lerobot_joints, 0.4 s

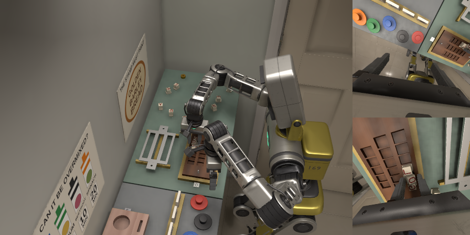R joints 94 29 -81 104 96 -100 -7, 406 -78 51, 0 0 -100, 99 -11 0, 32. L joints 155 50 -117 106 -45 104 -124, 325 229 243, 0 0 -100, 7 -100 0, 110. Torso joints 368. Base. Camera 345 1084 1382, 8 -70 -71, -99 -10 -2
{"right_j1.pos": 94.2, "right_j2.pos": 28.6, "right_j3.pos": -80.8, "right_j4.pos": 104.1, "right_j5.pos": 96.5, "right_j6.pos": -100.2, "right_j7.pos": -7.2, "right_grip.pos": 29, "left_j1.pos": 155.1, "left_j2.pos": 49.7, "left_j3.pos": -117.1, "left_j4.pos": 106.2, "left_j5.pos": -45.3, "left_j6.pos": 104.3, "left_j7.pos": -124.0, "left_grip.pos": 100, "t1.pos": 367.5, "forward.pos": 0.0, "left.pos": 0.0, "turn_left.pos": 0.0}

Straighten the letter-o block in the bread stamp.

{"right_j1.pos": 94.5, "right_j2.pos": 28.8, "right_j3.pos": -82.0, "right_j4.pos": 104.8, "right_j5.pos": 96.5, "right_j6.pos": -99.0, "right_j7.pos": -6.7, "right_grip.pos": 23, "left_j1.pos": 155.1, "left_j2.pos": 49.8, "left_j3.pos": -117.1, "left_j4.pos": 106.3, "left_j5.pos": -45.4, "left_j6.pos": 104.2, "left_j7.pos": -124.0, "left_grip.pos": 100, "t1.pos": 368.4, "forward.pos": 0.0, "left.pos": 0.0, "turn_left.pos": 0.0}
